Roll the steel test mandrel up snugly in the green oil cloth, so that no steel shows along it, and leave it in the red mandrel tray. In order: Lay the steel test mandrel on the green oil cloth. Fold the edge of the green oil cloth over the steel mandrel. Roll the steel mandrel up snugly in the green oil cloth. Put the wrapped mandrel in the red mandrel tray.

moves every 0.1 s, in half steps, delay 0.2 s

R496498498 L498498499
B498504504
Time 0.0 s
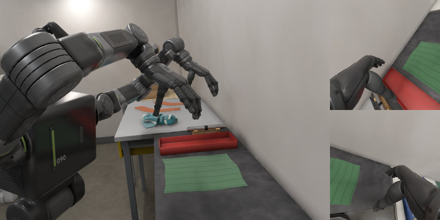C513 R505544426500600500593500464096t515488623i521606624m504606625r487607622l472604602e451505361 L532550521500600500407500536096t515512623i521394624m504394625r487393622l472396602e464548573

B492513513
L497498503 B485526526
B478537537
R496496514 B474545544
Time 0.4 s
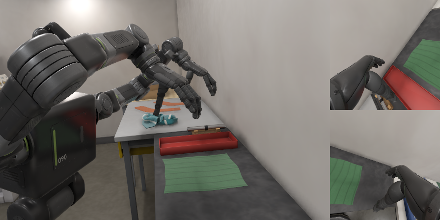C513 R505544431499600501594501466096t515488623i521606624m504606625r487607622l472604602e452505365 L530550527499600501406499533096t515512623i521394624m504394625r487393622l472396602e462548576

B471548548
B472547547
B475541541
B481532533
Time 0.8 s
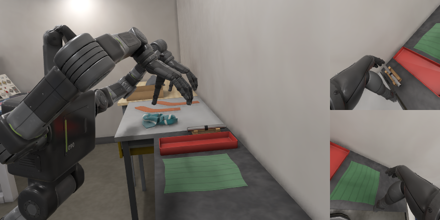C513 R502544470500600500598500479096t515488623i521606624m504606625r487607622l472604602e458505393 L514551568500600499402500520096t515512623i521394624m504394625r487393622l472396602e442549604

B488520521
hold
hold
hold
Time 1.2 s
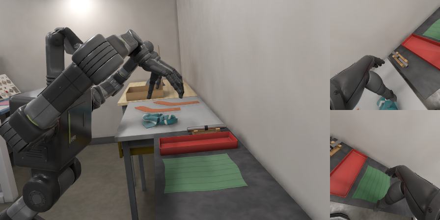C513 R497544492500600499599500488096t515488623i521606624m504606625r487607622l472604602e460505415 L500550591500600499401500512096t515512623i521394624m504394625r487393622l472396602e422547624

hold
hold
hold
hold
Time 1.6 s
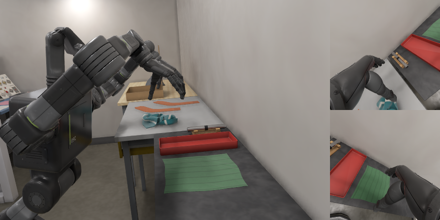C513 R498544490500600500599500488096t515488623i521606624m504606625r487607622l472604602e461505415 L502550589500600500401500512096t515512623i521394624m504394625r487393622l472396602e423548624

hold
hold
hold
hold
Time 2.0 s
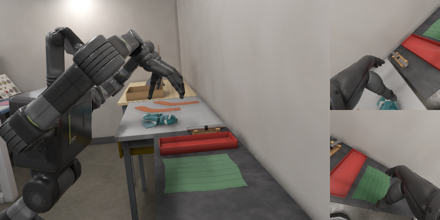C513 R498544491500600500599500488096t515488623i521606624m504606625r487607622l472604602e461505416 L501550590500600500401500512096t515512623i521394624m504394625r487393622l472396602e423548624

hold
Lr500503501
Li501500500m501500500r500525500l501510505
Li502500500m502500500r501555484l504540505
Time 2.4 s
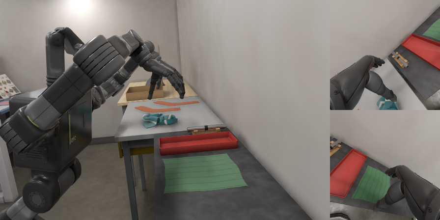C513 R498544491500600500599500488096t515488623i521606624m504606625r487607622l472604602e461505416 L501550590500600500401500512096t515512623i521394624m504394625r487393622l472396602e423548624

Li502500500r502558458l507562483
Lr502537446l506551456
Lr501512463l503523457
Lr501501485l500502474
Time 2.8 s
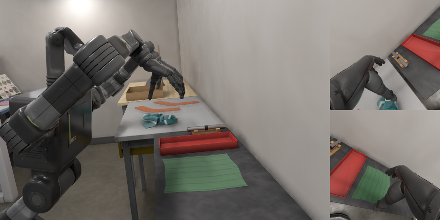C513 R498544491500600500599500488096t515488623i521606624m504606625r487607622l472604602e461505416 L501550590500600500401500512096t515512623i523395624m506394625r489455592l477451597e423548624

Ll500500494
Lr500500498l501500498
Rr500498500 Lr500500499l501500498
Ri501500500m501500500r500475500l501490505
Ri502500500m502500500r501445484l504460505
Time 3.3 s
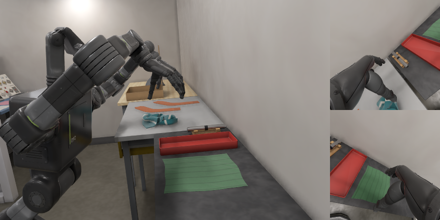C513 R498544491500600500599500488096t515488623i521606624m504606625r487607622l472604602e461505416 L501550590500600500401500512096t515512623i523394624m506394625r490460567l479462562e423548624

Ri502500500r502441458l507438483
Rr502463446l506449456
Rr501488463l503477457
Rl500498474
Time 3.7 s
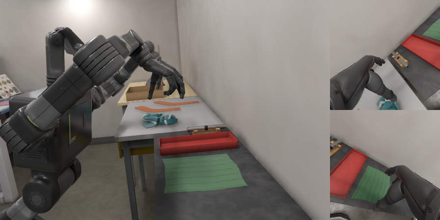C513 R498544491500600500599500488096t515488623i523605624m506606625r489544592l477549597e461505416 L501550590500600500401500512096t515512623i523394624m506394625r490460566l479461560e423548624

Rr500501497l500500494
Rr501501499l501500498
R496500499502500501500l501500498
R493504500504498505500r500500499
R488508503509496509500e502504494
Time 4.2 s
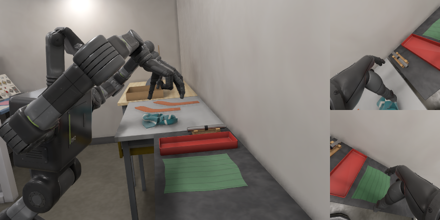C513 R498544491500600500599500488096t515488623i523606624m506606625r490540567l479538562e461505416 L501550590500600500401500512096t515512623i523394624m506394625r490460566l479461560e423548624

R482512507512494514500e501506488
R476514510519494519500e500508483
R468516514522492524500e503514480
R460516518529492528500e503516475
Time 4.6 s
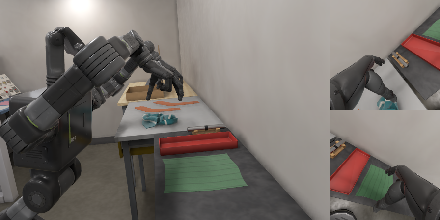C513 R495546492494600505599507490096t515488623i523606624m506606625r490540566l479539560e461506414 L501550590500600500401500512096t515512623i523394624m506394625r490460566l479461560e423548624

R455514521532492534500e504520471
R448506524537492537500e504524468
R441498526544492542500e502526464
R438486527549494545500e499530454
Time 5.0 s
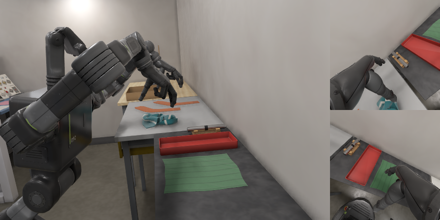C513 R487549497475594522596526499096t515488623i523606624m506606625r490540566l479539560e461509409 L501550590500600500401500512096t515512623i523394624m506394625r490460566l479461560e423548624

R440472525553498549500e497532453
R442456522557502554500e497538450
R447438518562506558500e493540448
R459424512564510559500e492544450
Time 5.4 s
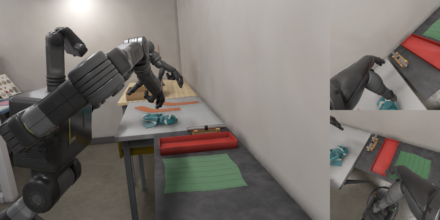C513 R475546504448570548584552515096t515488623i523606624m506606625r490540566l479539560e461515400 L501550590500600500401500512096t515512623i523394624m506394625r490460566l479461560e423548624

R474410501566516563500e486544445
R495402489566522566500e484546447
R518394476568528569500e478546445
R539400459564532572500e476550445
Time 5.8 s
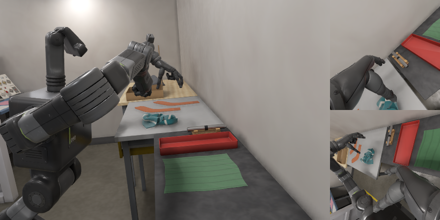C513 R466530508433519572560570538096t515488623i523606624m506606625r490540566l479539560e459523390 L501550590500600500401500512096t515512623i523394624m506394625r490460566l479461560e423548624

R564408443562538575500e470546446
R587424425558542580500e468548449
R607446407554546589500e462548447
R623468389552544605500e458548449
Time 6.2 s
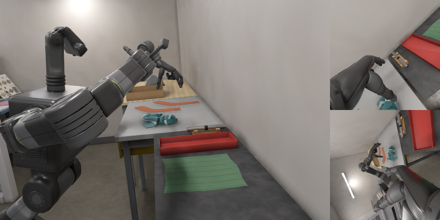C513 R474508501458455579535572560096t515488623i523606624m506606625r490540566l479539560e454532379 L501550590500600500401500512096t515512623i523394624m506394625r490460566l479461560e423548624

R630494369556540623500e451544449
R626524354562534632500
R620556350567532638500
R615580356571536636500
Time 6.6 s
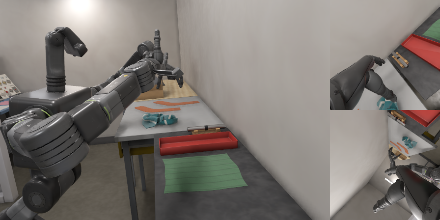C513 R501499479528423557508561579096t515488623i523606624m506606625r490540566l479539560e445541368 L501550590500600500401500512096t515512623i523394624m506394625r490460566l479461560e423548624

R604598375570538628500e478520486
R587610390569542619500e489514492
R566612402566544610500e497504498
R542614412565544604500e500504500
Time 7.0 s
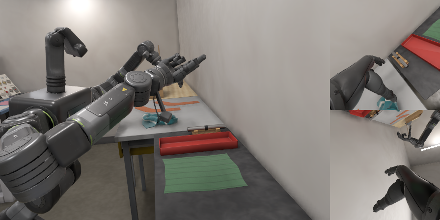C513 R527516449594468511492513599096t515488623i523606624m506606625r490540566l479539560e436547362 L501550590500600500401500512096t515512623i523394624m506394625r490460566l479461560e423548624

R518608421562546595500e497504498
R498606432558546590500e498504499
R482598443552546582500
R473584453547546574500
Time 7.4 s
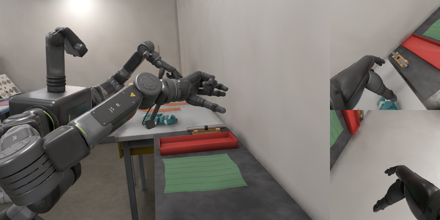C513 R537542430590541484529474592096t515488623i523606624m506606625r490540566l479539560e435548361 L501550590500600500401500512096t515512623i523394624m506394625r490460566l479461560e423548624

R464574461542544568500
R461564469537542562500
R460552473530538554500
R461542479526534546500
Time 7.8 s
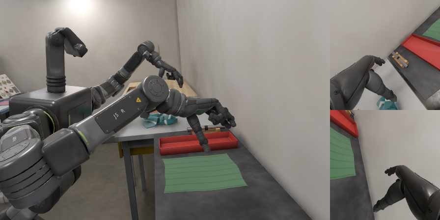C513 R531563420549586484570472566096t515488623i523606624m506606625r490540566l479539560e435549361 L501550590500600500401500512096t515512623i523394624m506394625r490460566l479461560e423548624

R465532484519528539500
R469524488514524532500
R474518491511518525500
R480512493509514519500
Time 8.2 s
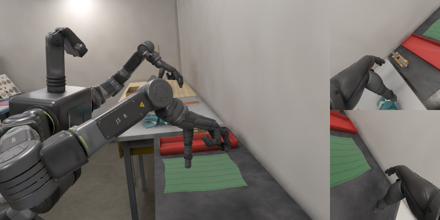C513 R522573416515599494590489543096t515488623i523606624m506606625r490540566l479539560e435550360 L501550590500600500401500512096t515512623i523394624m506394625r490460566l479461560e423548624

R488506496505508511500
R494500498
hold
R498498499500500500500
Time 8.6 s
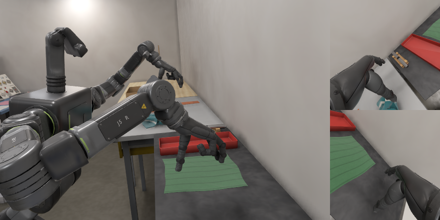C513 R517576415500600500595500533096t515488623i523606624m506606625r490540566l479539560e435550361 L501550590500600500401500512096t515512623i523394624m506394625r490460566l479461560e423548624

hold
hold
hold
hold
R497496498
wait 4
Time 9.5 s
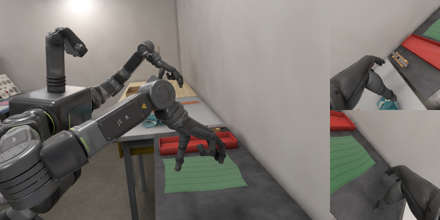C513 R517576415500600500595500533096t515488623i523606624m506606625r490540566l479539560e435549361 L501550590500600500401500512096t515512623i523394624m506394625r490460566l479461560e423548624

L499500502
L501504506499504502500
L505512511495506504500
L507518515492510507500
Re502500501 L510526517491514509500e512524497
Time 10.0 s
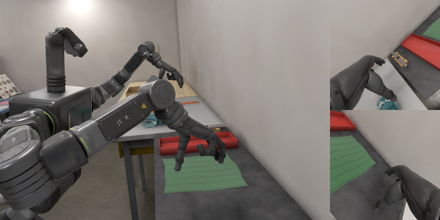C513 R517576415500600500595500533096t515488623i523606624m506606625r490540566l479539560e435549361 L502551591499600499401499513096t515512623i523394624m506394625r490460566l479461560e423549624

L514532518491518509500e521532495
L520538517490522507500e528536493
L525546513487526508500e529536491
L530552507484530508500e535534489
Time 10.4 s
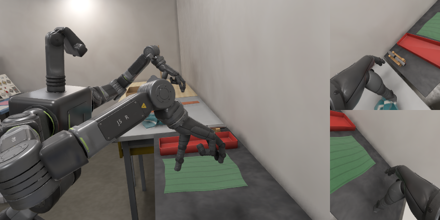C513 R517576415500600500595500533096t515488623i523606624m506606625r490540566l479539560e435549361 L504557594493600493403495524096t515512623i523394624m506394625r490460566l479461560e425554623

L534554500485534507500e543534485
L540554489486538505500e553534479
L544552480486542502500e560526475
L547548470488546499500e563518472
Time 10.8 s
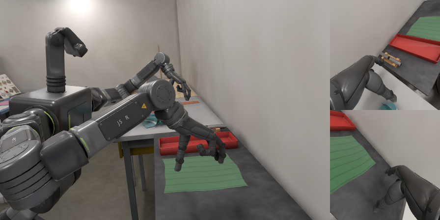C513 R517576415500600500595500533096t515488623i523606624m506606625r490540566l479539560e435550361 L511568595485598485411493545096t515512623i523394624m506394625r490460566l479461560e432561621

L550544462491548496500e568510468
L553534454492548494500e572500463
L553524452493548492500e568490461
L550514452495546489500e569480459
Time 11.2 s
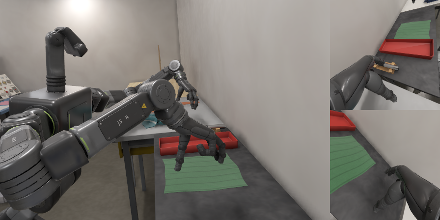C513 R517576415500600500595500533096t515488623i523606624m506606625r490540566l479539560e435549361 L521578589480596483430498572096t515512623i523394624m506394625r490460566l479461560e445565615

L549506454499544487500e566472457
L546496457502542484500e561464458
L543488462505538484500e555460458
L538480468506534482500e548456461
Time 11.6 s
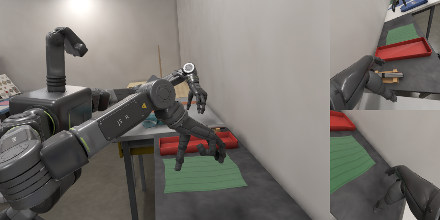C513 R517576415500600500595500533096t515488623i523606624m506606625r490540566l479539560e434549360 L531582580481597487457504590096t515512623i523394624m506394625r490460566l479461560e459562607

L533474475506530482500e542454463
L527470483506526485500e533454465
L524468488508522486500e529458467
L519470491507518488500e523462472
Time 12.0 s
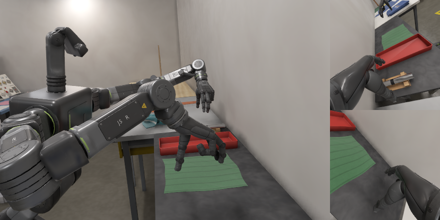C513 R517576415500600500595500533096t515488623i523606624m506606625r490540566l479539560e434549360 L540578574491599494480504598096t515512623i523394624m506394625r490460566l479461560e469553599

L515472493505514489500e518468476
R497496500 L510478497504510491500e510476483
L504484498505506494500
hold
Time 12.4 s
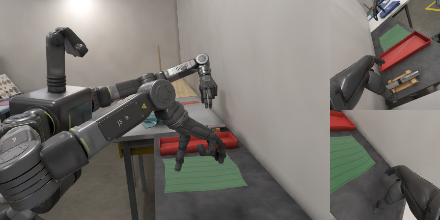C513 R517576415500600500595500533096t515488623i523606624m506606625r490540566l479539560e434550360 L544572573498600499492501600096t515512623i523394624m506394625r490460566l479461560e473545593

hold
L498498499
hold
hold
hold
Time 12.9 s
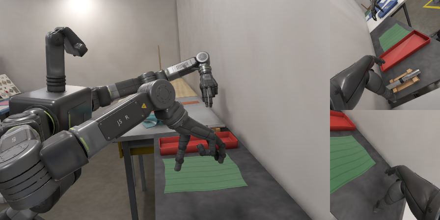C513 R517576415500600500595500533096t515488623i523606624m506606625r490540566l479539560e434549360 L545571573500600500494500600096t515512623i523394624m506394625r490460566l479461560e474543592

hold
L496496499
hold
L496496499
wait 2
Rt500503501i500494501m500497500 L497518498t500497501i500506501m500503500
Rt500508501i500488501m500491500 L497542498t500491501i500512501m500509500
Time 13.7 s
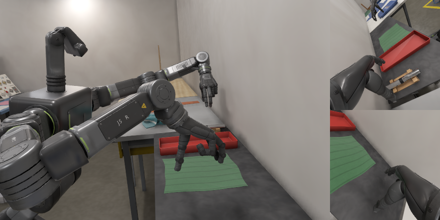C513 R517576415500600500595500533096t515488623i523606624m506606625r490540566l479539560e434549360 L544571573500600500494500600096t515512623i523394624m506394625r490460566l479461560e474543592

Rt500512501i501486501m500488500 L497566500t500488501i501514501m500512500
Rt500512500i501488500m500488500 L497574500t500489500i501512500m500512500
Rt500511500i500489500m500488500 L498568499t500489500i500511500m500512500
Rt500512500i500489500m500488500 L498546499498500499500t500487500i500511500m500512500
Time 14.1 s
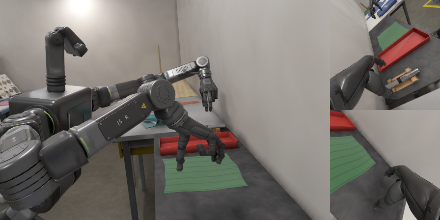C513 R517576415500600500595500533085t515496624i523594626m506598625r490540566l479539560e434549360 L544579573500600500494500600084t515504624i523406626m506402625r490460566l479461560e473548594

Rt500514500i500489500m500488500 L498524499t500486500i500510500m500512500
Rt500512500i500488500m500488500 Lt500489500i500505500m500510500
Rt500510500i500495500m500489500 Lt500497500i500504500m500505500
Rt500502500i500496500m500495500 Lt500498500i500502500m500503500
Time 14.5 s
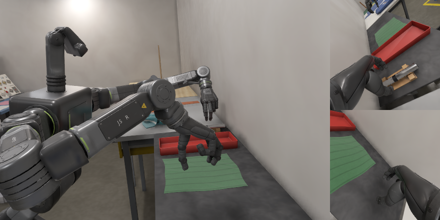C513 R517576415500600500595500533055t515511624i524579626m506583625r490540566l479539560e434549360 L544590573500600500494500600055t515489624i524420626m506417625r490460566l479461560e471553596

Rt500502500m501496500 Lt500493499i500506499m500504499r500500499l500499499
Rt500503500 Lt500499500i500501500m501501500r499500500
Rt500510499i499494499m500495499r500500499l500501499 Li500499500r499500500
Rt500503500i500499500m500499500r500500501l500501500 L496506499t500502500r500500501l500500501
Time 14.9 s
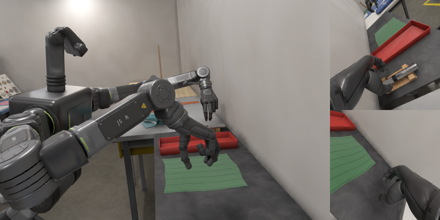C513 R517576415500600500595500533039t515519624i524572626m506573625r490540566l479539560e434549360 L544590573500600500494500600043t515482624i524425625m506424625r490460566l479461560e471553596

Ri500501500m500501500r500500501 L491520499t500501500e494504508
L490532500500498500500
L491536499
Rt500499500 L493534500
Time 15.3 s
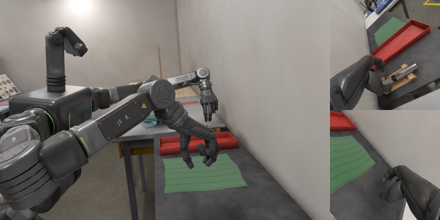C513 R517576415500600500595500533032t515524624i524570625m506570625r490540566l479539560e434549360 L544592573500600500494500600043t515482624i524424625m507424625r490460566l479461560e471554597

L497530498
L496528499
L498526499
L497518500
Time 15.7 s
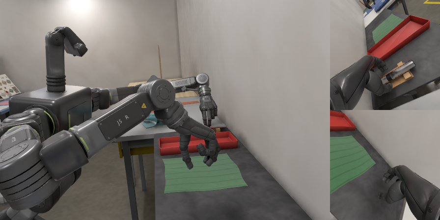C513 R517576415500600500595500533034t515522624i524572625m507572625r490540567l479540560e434549360 L543599573500600500493500600044t515483624i524424625m507424625r490460567l479461560e469557598

hold
hold
L498498499
hold
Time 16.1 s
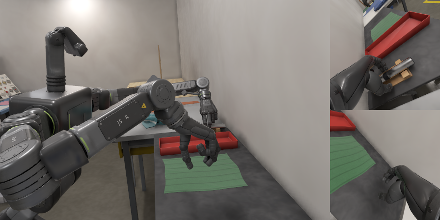C513 R517576415500600500595500533034t515522624i524572625m507572625r490540567l479540560e434549360 L543603573500600500493500600044t515483624i524424625m507424625r490460567l479461560e469559598

Lt500497500i500503500m500503500
Lt500495500i500505500m500505500
Li500505500m500505500
Lt500496500i500505500m500505500
Lt500496500i500505500m500505500
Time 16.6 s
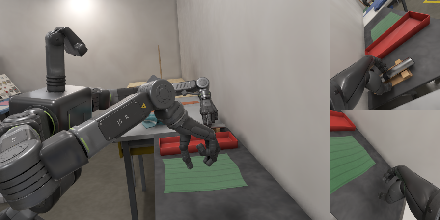C513 R517576415500600500595500533034t515522624i524572625m507572625r490540567l479540560e434549360 L543603573500600500493500600037t515479624i524428625m507428625r490460567l479461560e469559598

Li500505500m500505500
Lt500496500i500505500m500505500
Lt500496500i500505500m500505500
Lt500496500i499500500m499500500
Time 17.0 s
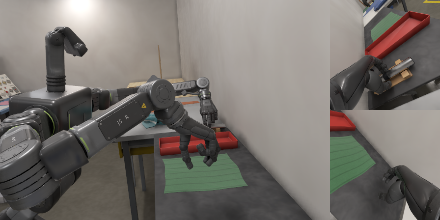C513 R517576415500600500595500533034t515522624i524572625m507572625r490540567l479540560e434549360 L543603573500600500493500600027t515475624i524433626m507433625r490460567l479461560e469559598

Lt500496500i500499500
Lt500496499i499505499m500504499r500500499l500500499
Lt501486496i499511497m500511496r500500497l500500498
Lt502477492i498516495m499516494l501500497
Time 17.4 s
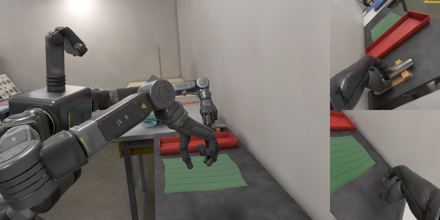C513 R517576415500600500595500533034t515522624i524572625m507572625r490540567l479540560e434549360 L543603573500600500493500600023t515472625i524434626m506433626r490460567l479461560e469559598

Lt502474490i498516494m499515493r500500497
L497494500t502473490i498516495m499515494r500500497l501499497
L497476500r500500497
L497454500r500500497l500500498
L498428499500500500500r500500497l500500498
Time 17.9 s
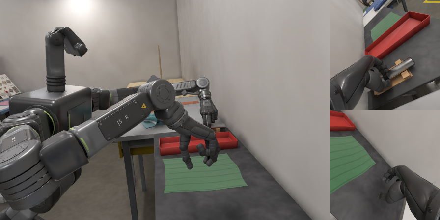C513 R517576415500600500595500533034t515522624i524572625m507572625r490540567l479540560e434549360 L543603573500600500493500600019t515471624i524437625m506436625r490460562l479460556e469559598

L495412489500496500500
L486422458500482500500r500499497l500499498e488474516
L477442424500468500500e469484532
L470470402500458500500e461496536
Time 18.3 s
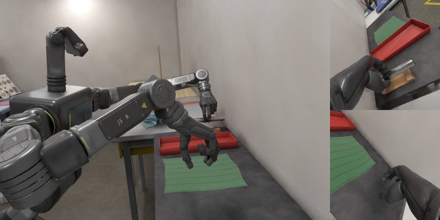C513 R517575415500600500595500533034t515522624i524572625m507572625r490540567l479540560e434549360 L543591572500600500491500600019t515471624i524437626m506437626r490460559l479460554e469555598

L467486392500454500500t503472489r500499499l500499498e470500528
L466494386500452500500e480500517
L466496386498452499500e492496507
L466494386498452499500r499499499e501492498
